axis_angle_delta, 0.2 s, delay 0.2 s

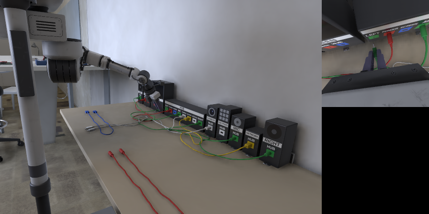R 778 167 55, 51 0 -86, 0 -100 0, 11. Base. Camera 120 -846 380, 53 81 -25, 84 -54 4

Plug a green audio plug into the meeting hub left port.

position: 0.9 -0.5 0.1; gripper: 0.1
base: 0.0 0.0 0.0
